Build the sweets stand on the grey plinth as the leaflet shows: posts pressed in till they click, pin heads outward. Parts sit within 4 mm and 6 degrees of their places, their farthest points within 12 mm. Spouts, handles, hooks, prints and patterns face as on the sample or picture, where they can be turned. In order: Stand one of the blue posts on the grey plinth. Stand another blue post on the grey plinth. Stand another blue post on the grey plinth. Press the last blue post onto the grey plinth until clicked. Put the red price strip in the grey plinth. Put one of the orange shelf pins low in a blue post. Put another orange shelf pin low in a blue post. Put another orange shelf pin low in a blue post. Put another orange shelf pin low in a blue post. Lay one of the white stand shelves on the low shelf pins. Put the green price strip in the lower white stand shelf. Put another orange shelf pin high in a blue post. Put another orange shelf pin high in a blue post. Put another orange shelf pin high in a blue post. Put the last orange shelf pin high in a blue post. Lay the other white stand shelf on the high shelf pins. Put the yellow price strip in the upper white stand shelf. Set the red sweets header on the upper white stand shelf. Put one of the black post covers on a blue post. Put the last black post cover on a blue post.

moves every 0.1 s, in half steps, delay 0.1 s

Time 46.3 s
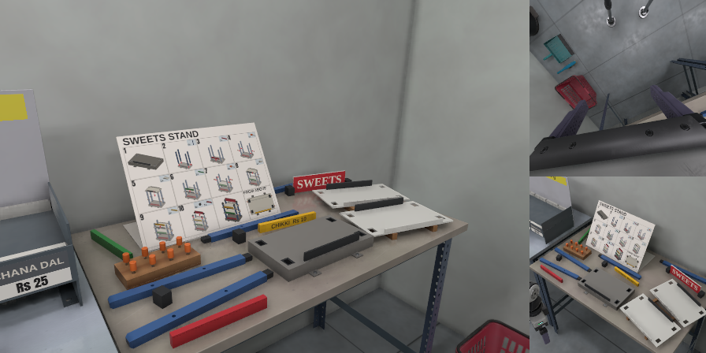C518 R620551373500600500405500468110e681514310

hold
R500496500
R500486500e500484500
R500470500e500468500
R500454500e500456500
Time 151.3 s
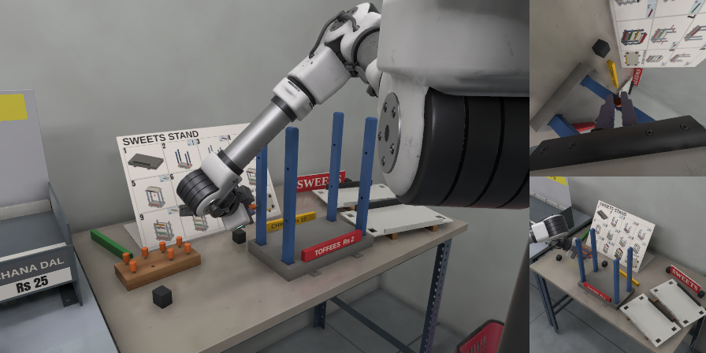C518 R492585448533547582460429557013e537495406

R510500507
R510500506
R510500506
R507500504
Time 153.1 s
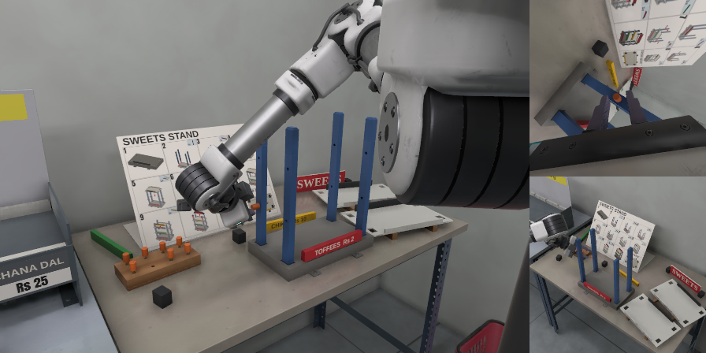C518 R490581444530549582463427557030e538492405

R447496488497500540500
R449496489497500540500
R449500489495500541500
R449502489492498540500
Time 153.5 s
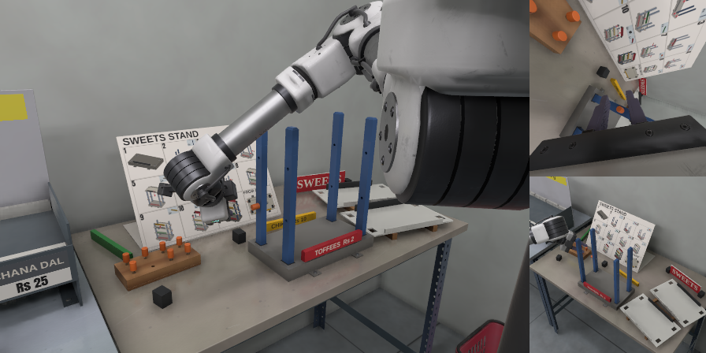C518 R479580441516556581484420558030e541494406

R451506489490498540500
R453508488490498538500
R454512486488498539500
R454512484485498537500
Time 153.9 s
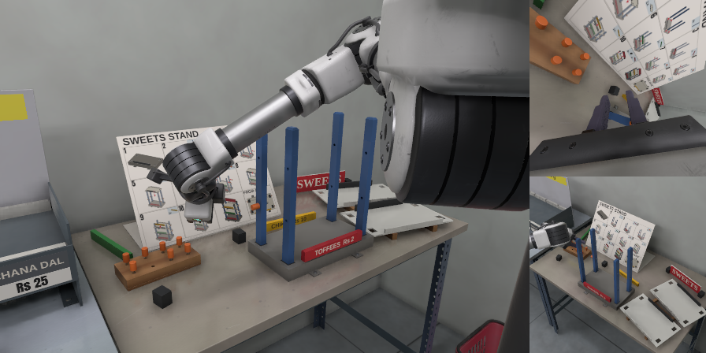C518 R469581439499563578506422563030e546499406

R455512481484498538500
R457512481484498538500
R457512481484498538500
R459514480481498536500
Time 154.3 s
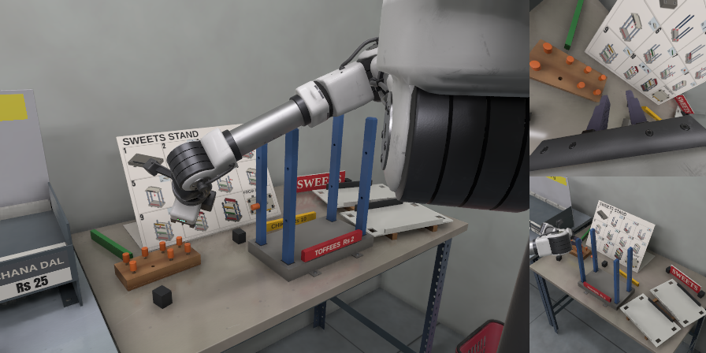C518 R459584435481568571524433570030e552506406

R459514478481498534500
R461512478478496533500
R461510478476496534500
R463510477476496532500
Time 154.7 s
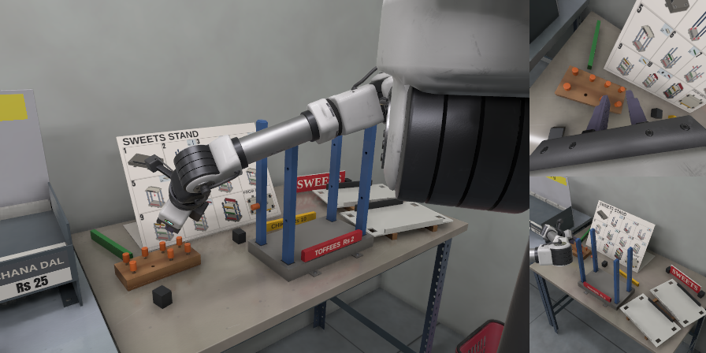C518 R451586431463570561538451579030e557516406

R463512477476496532500e525542491
R463512477476494532500
R464512477473494530500
R462512475471494529500
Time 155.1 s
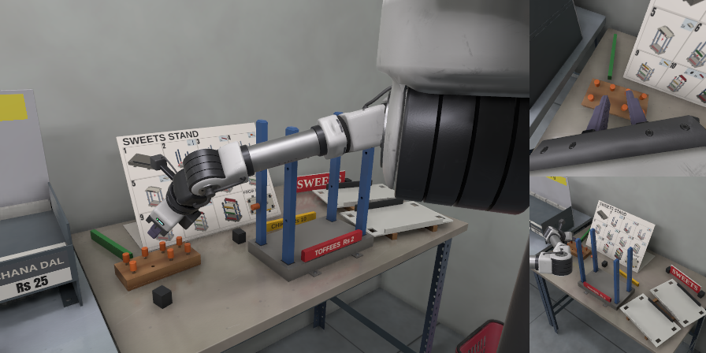C518 R443589427445568548544474586030e562525404

R460516476475494523500
R457520473482494517500
R460524474489496511500
R470524481
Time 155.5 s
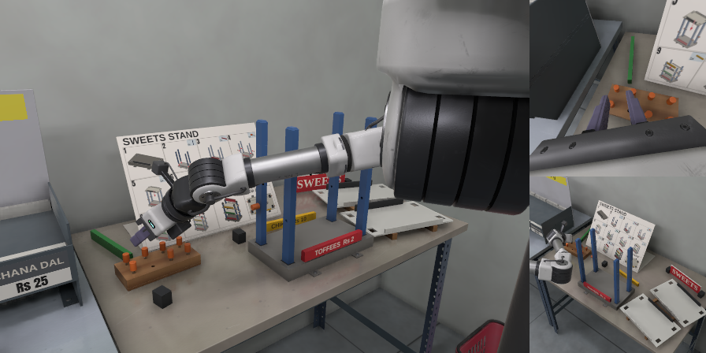C518 R435592422432565534543497590030e563535402

R483518490e484516500
R493510496
hold
hold
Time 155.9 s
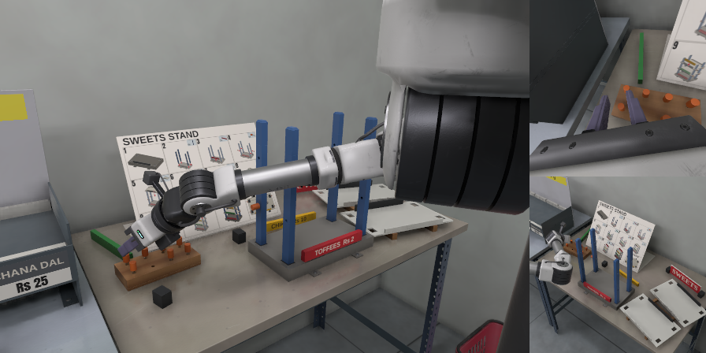C518 R431595419430564532542500591030e560539402

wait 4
R500516500
R502532499
R502542499
R501540502
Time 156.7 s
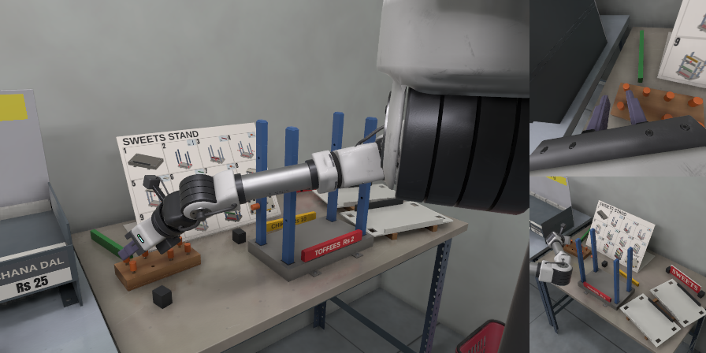C518 R431598419430564532542500591030e560541401

R500532500
R500520500e497510497
Re498500501
R500502500
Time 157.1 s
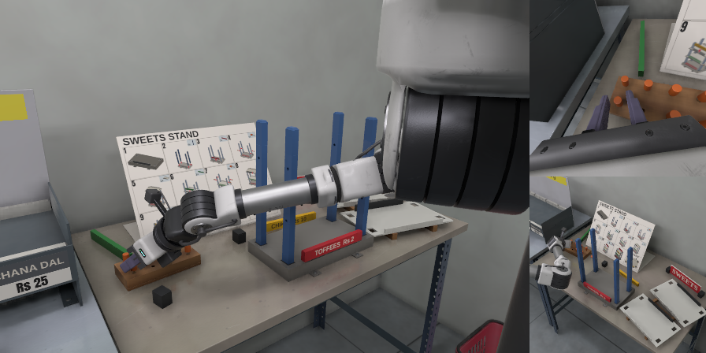C518 R431605419430564532542500591030e559546400

hold
R500500500500500500470
hold
hold
hold
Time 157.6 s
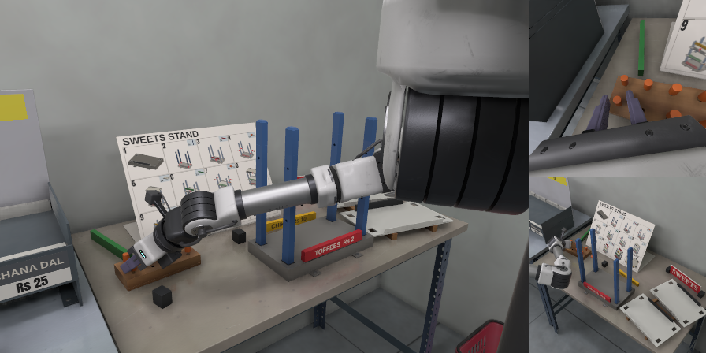C518 R431605420430564532542500591026e559546400

hold
hold
hold
hold
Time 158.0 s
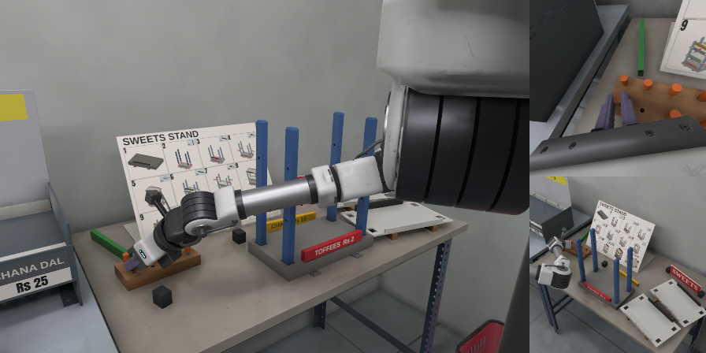C518 R431605420430564532542500591012e559546400

R500492500
R500482500
R500468500
R504462499
R520460498504502493500
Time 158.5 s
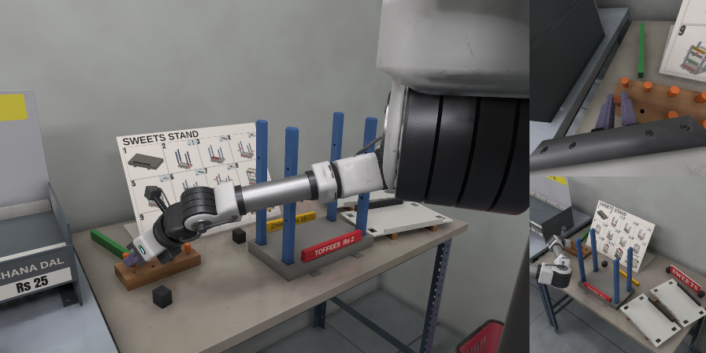C518 R431602419430564532542500591012e559544400

R541464497508502483500e516442512
R551474496513500473500e509428516
R551486496518498468500e492426517
R549492497519498464500
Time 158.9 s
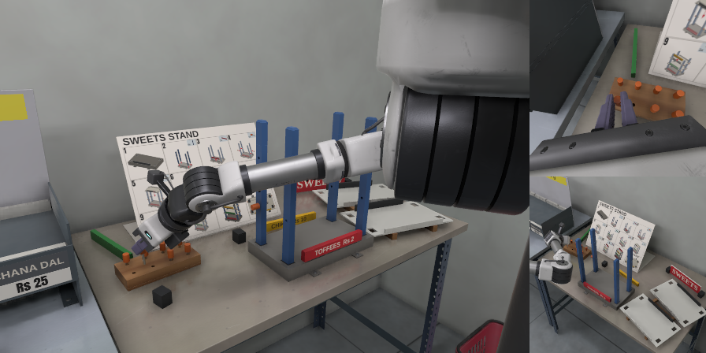C518 R438595419437569536542491590012e562534402

R549492497518498462500
R549492497516498460500
R548492495514496461500
R551492496514494461500
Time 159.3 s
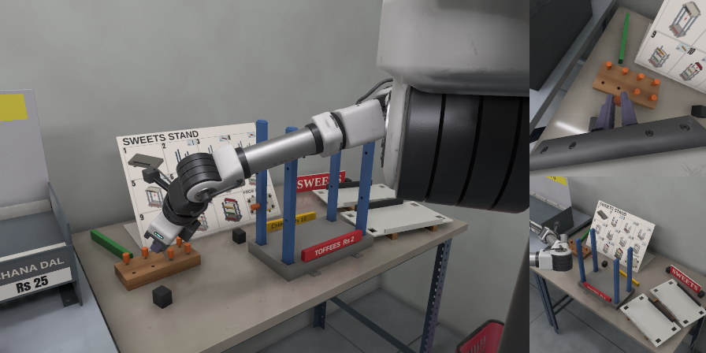C518 R448593418456578545535469588012e558520405

R550492494514494461500
R552492494512494459500
R552492492510492460500
R554492493508492460500
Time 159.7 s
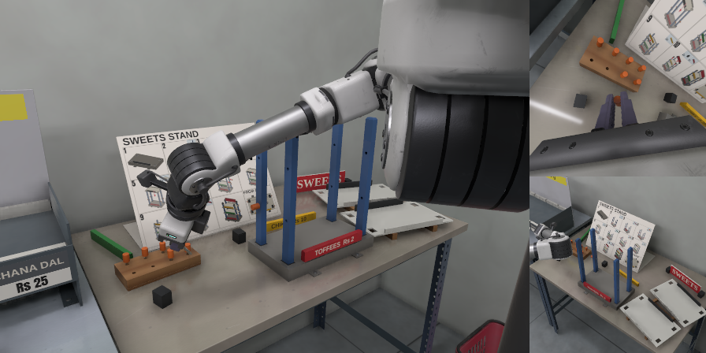C518 R458591417476583550521454586012e553508406

R554492491508492460500
R556492491505490459500
R555492489503488460500
R556492486501488460500
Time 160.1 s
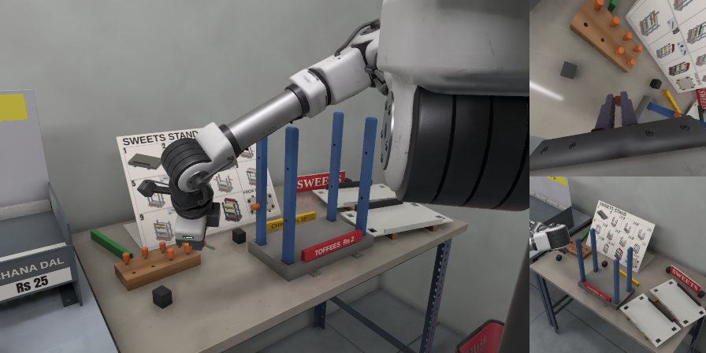C518 R469590415496584554501446584012e547498406

R556494484501488460500
R556494486499488461500
R558494492499488461500e489484497
R559492502497486459500e504500499
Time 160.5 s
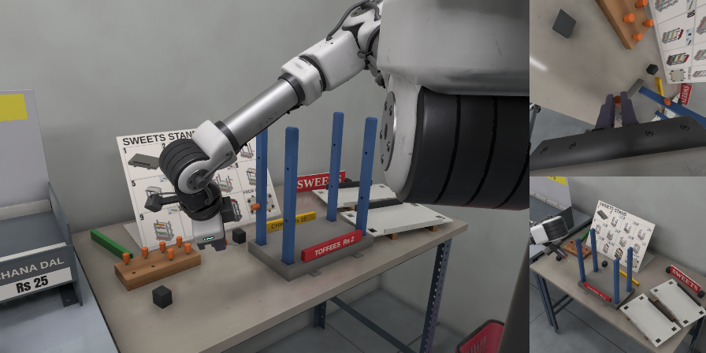C518 R479588412512583555482448583012e543491405

R557492511495486460500e506496498
R553490525492486463500e512494497
R551488534492486463500e523500500
R548490537491486469500e527508499
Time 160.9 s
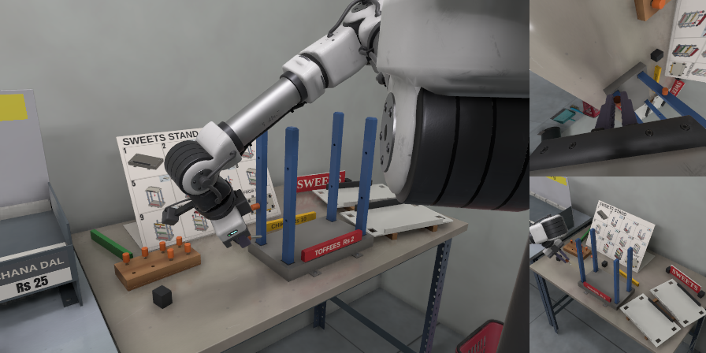C518 R491586414531578554458460582012e544490404

R543494534493488475500
R535496528496492485500
R526498520498496492500
R516498512
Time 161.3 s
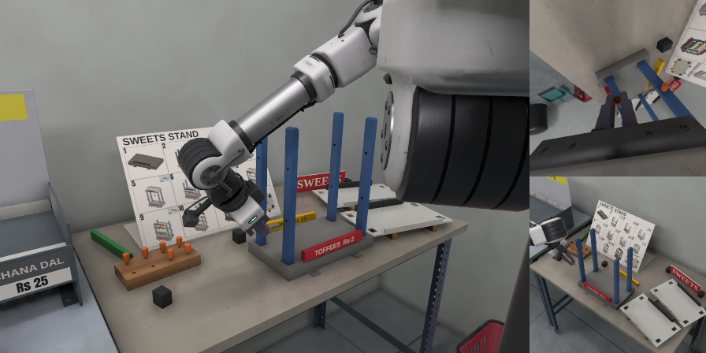C518 R500585420541575553446474580012e549490404

R508500506
hold
hold
hold
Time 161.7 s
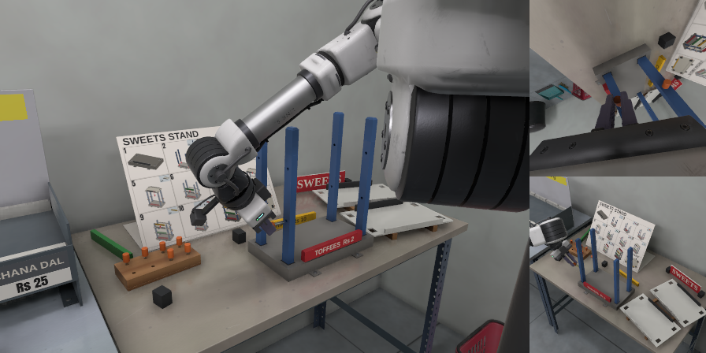C518 R503585422541574553445474579012e551489403

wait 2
R501500502
R505500505499500498500
R508500506
R508500508e515510500
R508500508e519518501
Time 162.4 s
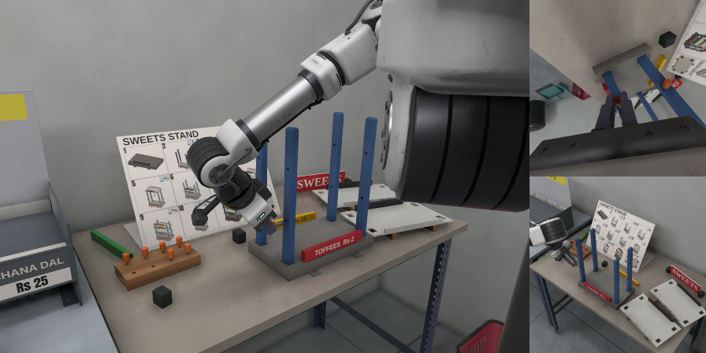C518 R503585423542574553445475579012e551489403

R510502507e523522502
R510500507e521514500
R510500506
R508500506
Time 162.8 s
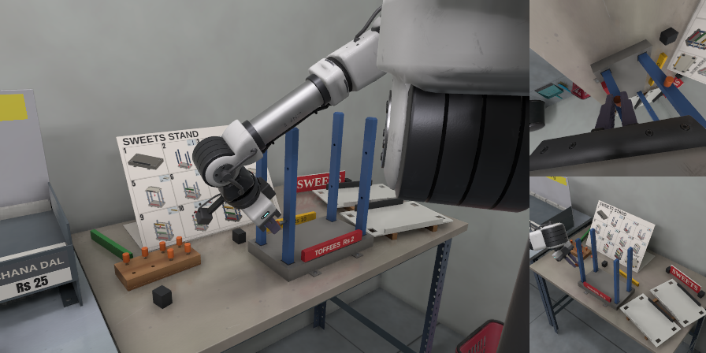C518 R505585424542574552445475579012e556492403

R508500506
R508500508
R510500507
R510500507
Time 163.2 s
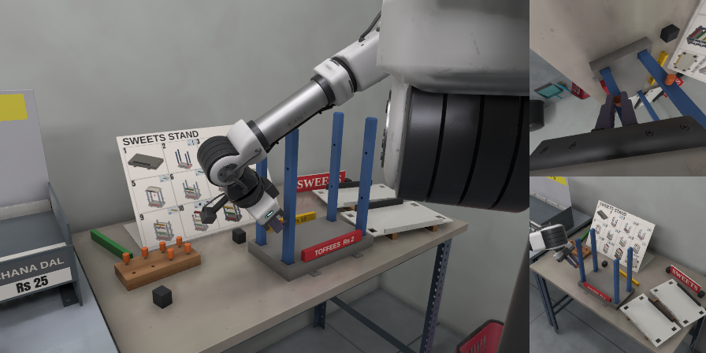C518 R507585425542574553445475579012e557492403

R510500506
R510500506
R510500506
R508500506
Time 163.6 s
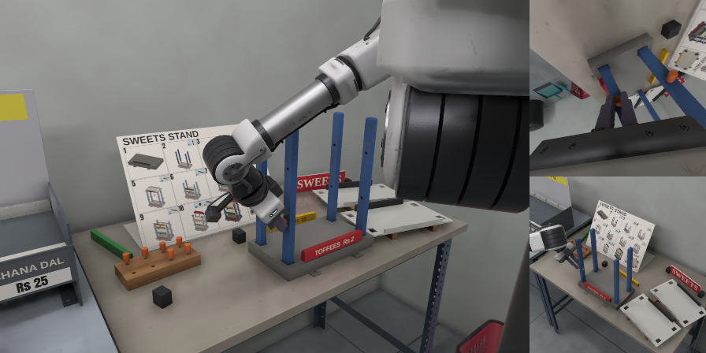C518 R509585427542574553445475579012e559491402

R503500503
hold
hold
R501500502502500499518
hold
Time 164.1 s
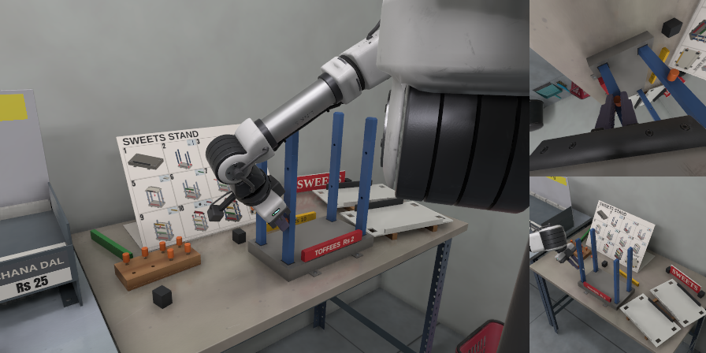C518 R510585427541574552445475579012e560491402

hold
hold
hold
hold
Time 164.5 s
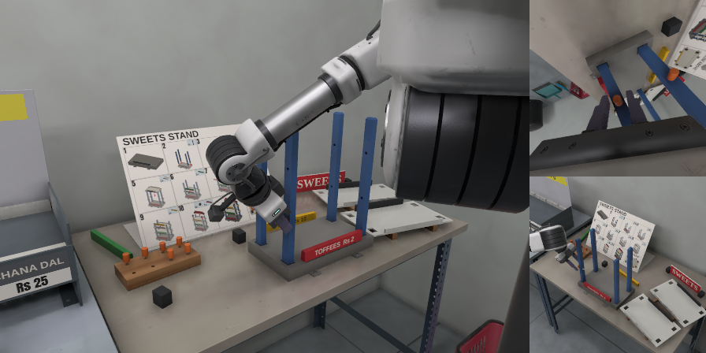C518 R510585427542574553445474579030e560491402

R496492493
R487478483
R465478472
R439494467
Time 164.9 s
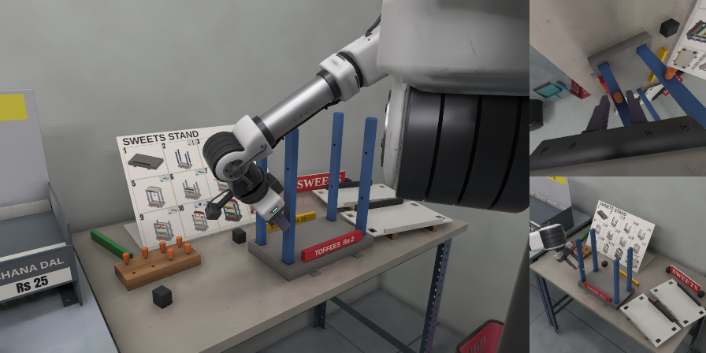C518 R508582425542574553444474579030e559490402

R412514468
R397522473
R394520484496504501500
R400514499492508502500
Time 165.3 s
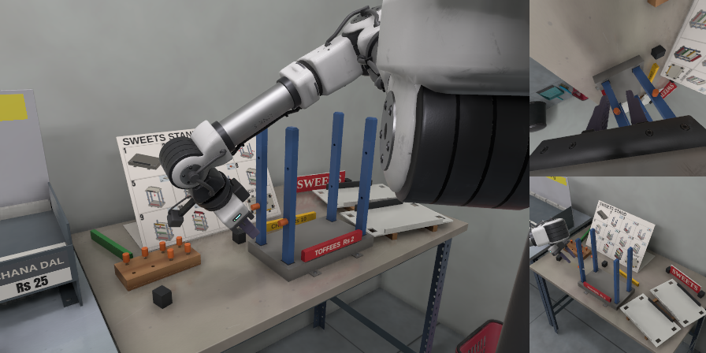C518 R490585419542574553445475579030e544494405

R418510510487516504500
R440508515483524507500e464538504
R457510518479532508500
R463510523479534506500
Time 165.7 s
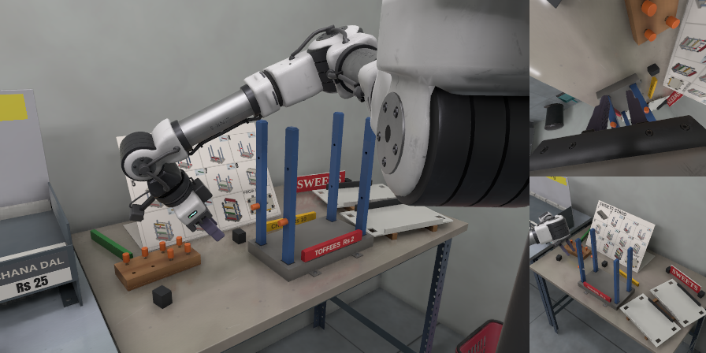C518 R475587421546580539457481588030e530502407

R464510527481534505500
R463514531483534505500
R462516535485536504500
R462518542487538504500
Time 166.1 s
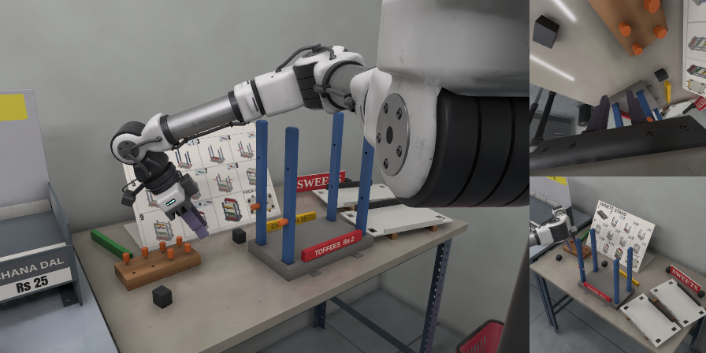C518 R468589427549585516481493598030e524509407

R462520544490536503500
R468522540494530502500
R476522532498522501500
R484520525500514500500
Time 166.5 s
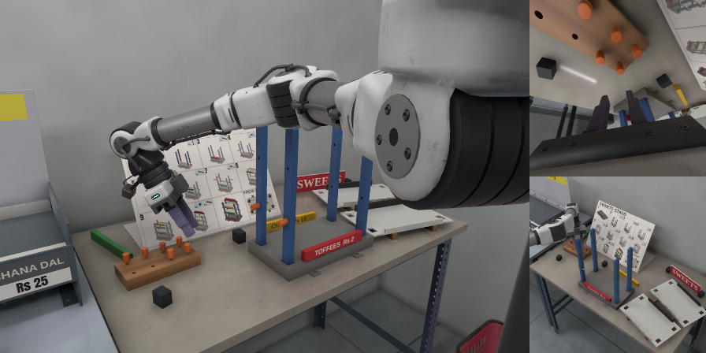C518 R461594435550587498504500600030e513517405

R492516515502506499500
R496510507
hold
R500502500500500500500
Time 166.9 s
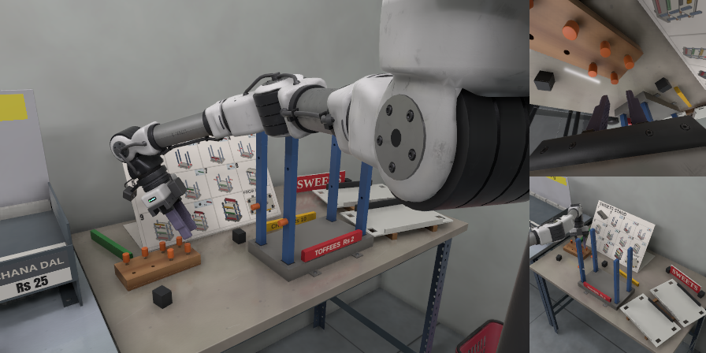C518 R459596438550586496509499600030e508520403

R500500500
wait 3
R498516501
R498532501
R498542501
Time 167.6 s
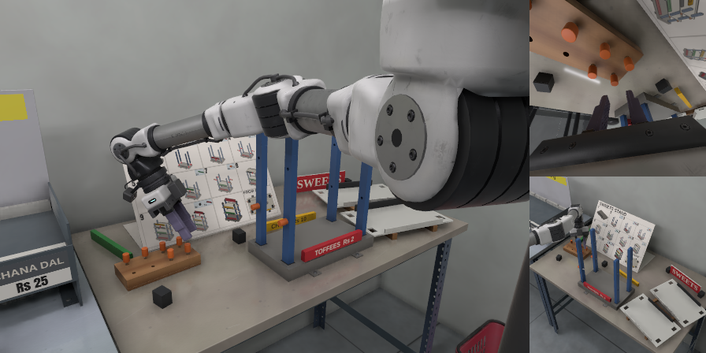C518 R459598438550586496509499600030e508521403

R498538501
R500528500
R502520499
R500508500501500502500
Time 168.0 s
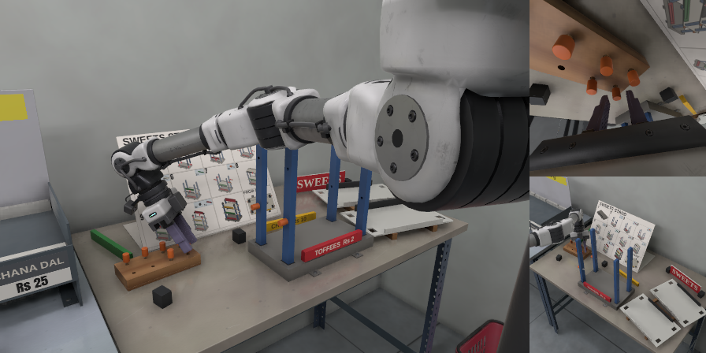C518 R459605438550586496509499600030e506525402

hold
hold
R500500500500500500470
hold
hold
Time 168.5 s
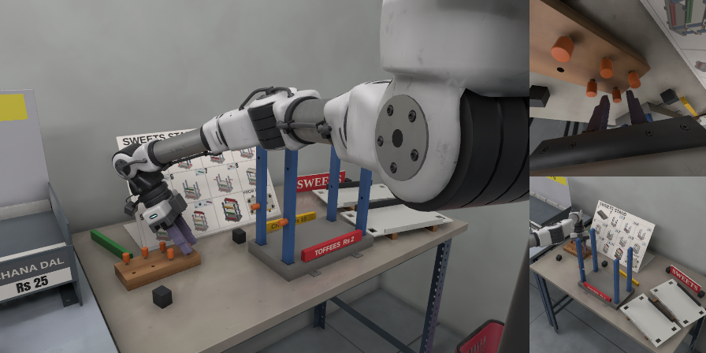C518 R459606438550587496509499600030e506526402

hold
hold
hold
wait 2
R500492500
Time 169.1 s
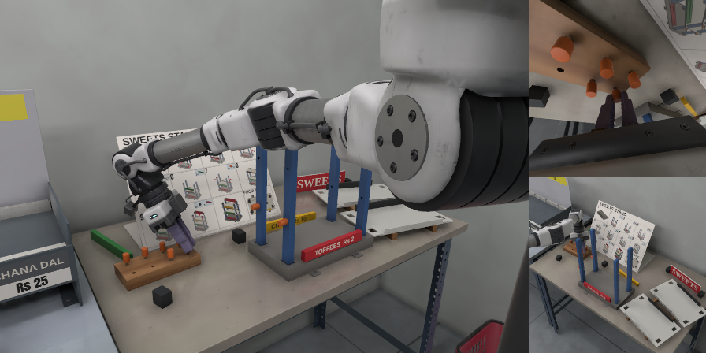C518 R459606438550587496509499600012e506526402

R500482500
R501470502
R501462502
R500446500498498501500
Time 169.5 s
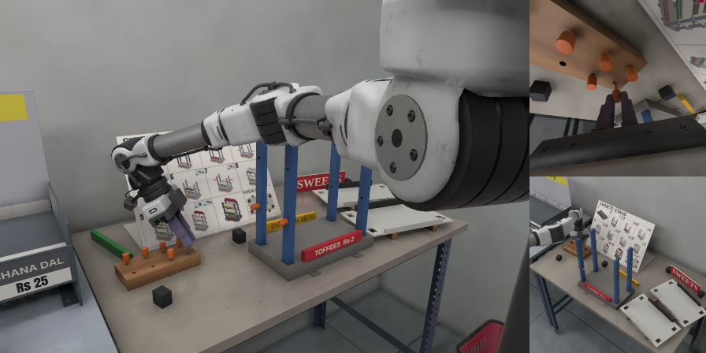C518 R459602438550587496509499600012e507524402

R500432500495496504500
R501418502489492511500
R501412504480488518500
R500412506478484525500
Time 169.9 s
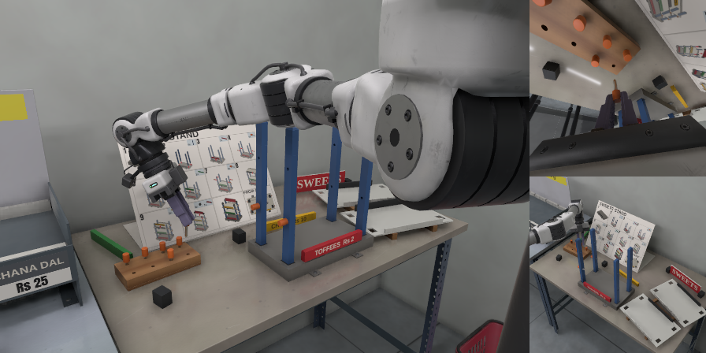C518 R459587439545589494504505600012e511516404

R498416509476484527500
R497420513477484529500
R497426519479486529500
R496438524483488528500
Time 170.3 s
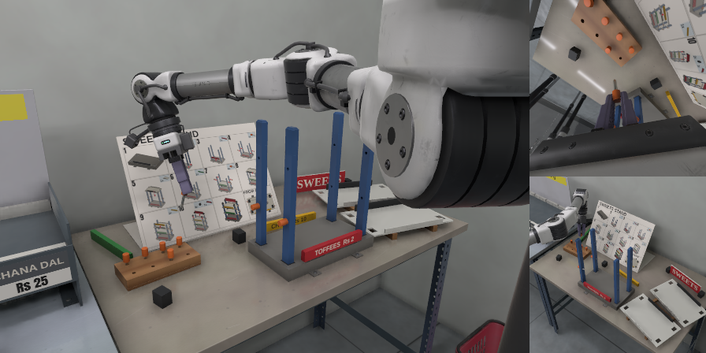C518 R459572440531594485492518598012e519509406

R497452526486490525500
R498470523488492518500
R499482519493496512500
R498494509
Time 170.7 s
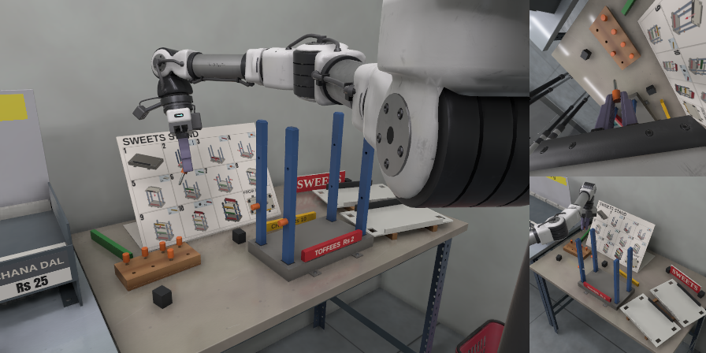C518 R458562446515596476481526594012e523506407

R499498504
hold
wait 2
B500499500
B500496500
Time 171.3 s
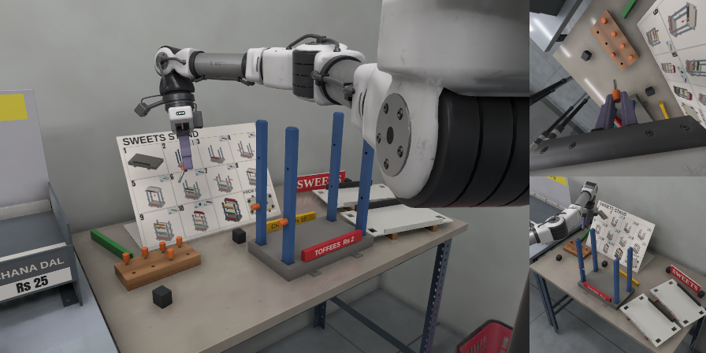C518 R458561446513596476480526594012e522507406

B500491500
B500486500
B500481500
B500476500
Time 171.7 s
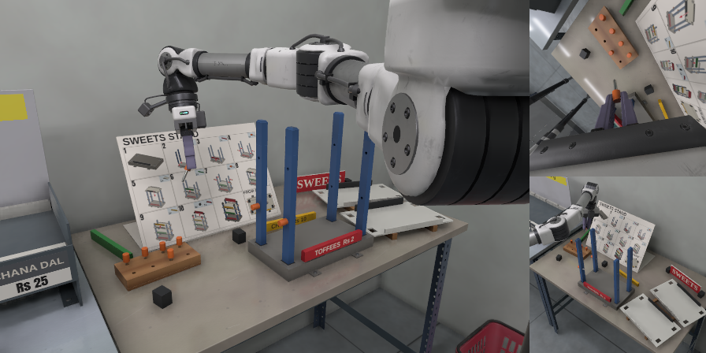C518 R461561448513596476480526594012e525507408

B500472500
B500469500
B499465500
B499462500
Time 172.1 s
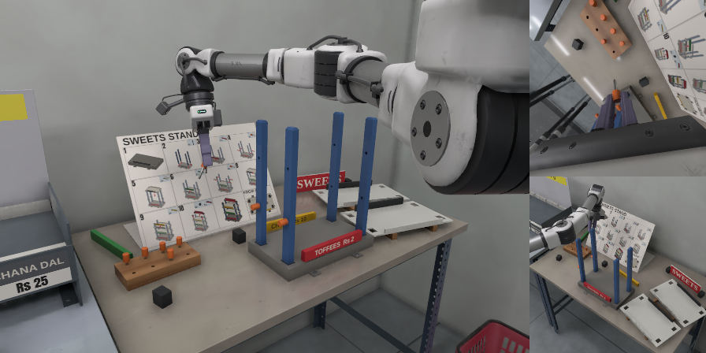C518 R469561455513596476480526594012e534507415

B500459500
B500457500
B500455500
B499454500
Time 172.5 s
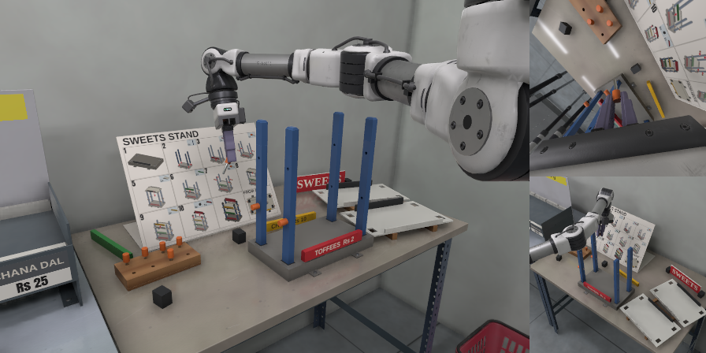C518 R481561463513596476480526594012e547507424

B500453500
B500453500
B500454500
B499455500
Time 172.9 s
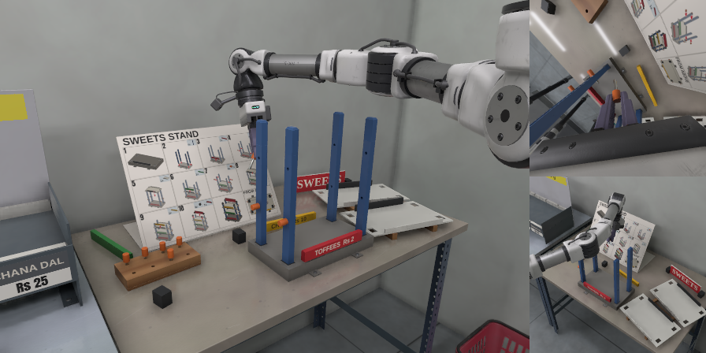C518 R498561475513596476480526594012e562507435

B499456500
B500458500
B500460500
B500463500
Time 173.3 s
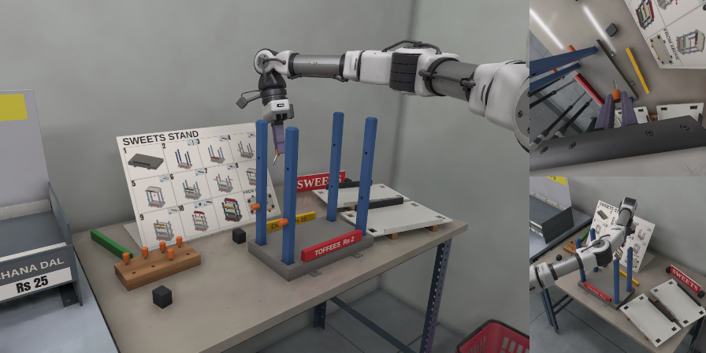C518 R513561485513596476480526594012e577507445

B499466500
B500470500
B500475500
B500479500
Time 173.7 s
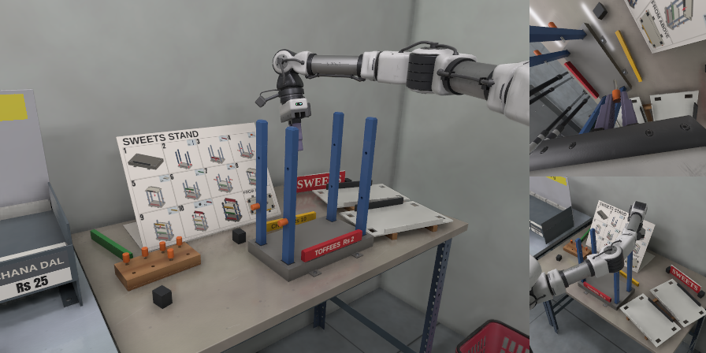C518 R524561493513596476480526594012e589507453

B500483500
B500488500
B500493500
hold
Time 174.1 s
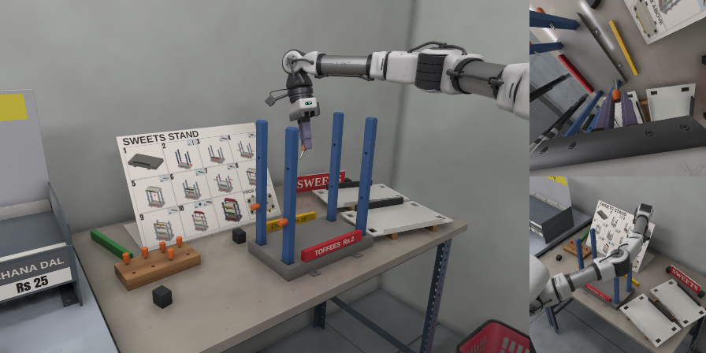C518 R530561498513596476480526594012e594507458

R499500498500498500500
hold
R500500500
hold
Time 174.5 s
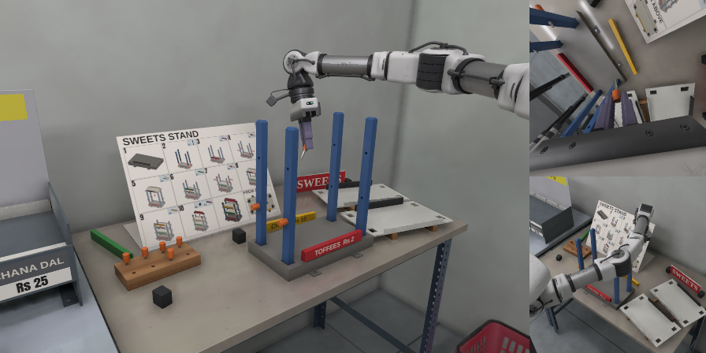C518 R531561498513596476479527594012e595507458

hold
R501496510497498505500
R500492523495496512500
R503494534491494521500
R507502542489492526500
